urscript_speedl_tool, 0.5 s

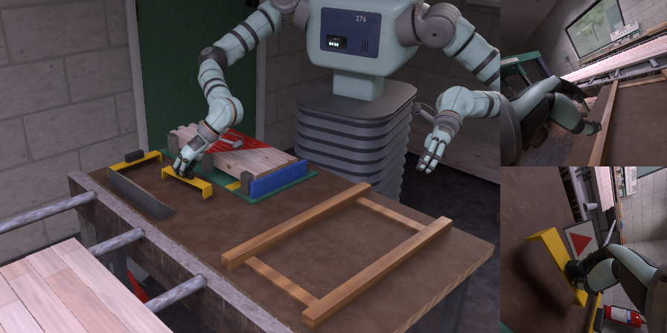R -175 644 1249, -33 90 30, -68 0 -74, 11, tips 13 27 104, 19 49 105, 4 50 105. L 399 528 1056, -46 83 -30, 13 40 91, 51, tips 13 -8 104, 18 -71 105, 4 -71 105. Base. Camera 705, 0 45 89, 100 -1 0

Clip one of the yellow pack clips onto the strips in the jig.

speedl(in_tool([-0.047, -0.035, -0.135, -0.12, 0.01, -0.23]), a=5) # right
rq_move(255) # right
set_thumb([-0.002, -0.008, 0.004]) # right
set_index([0.001, 0.004, 0.002]) # right
set_middle([0.001, 0.003, 0.001]) # right
speedl(in_tool([0.000, 0.000, -0.001, 0.00, 0.00, 0.00]), a=5) # left
rq_move(96) # left
set_thumb([0.000, 0.000, 0.000]) # left
set_index([0.000, 0.000, 0.000]) # left
set_middle([0.000, 0.000, 0.000]) # left
set_base([0.000, 0.000, 0.000])
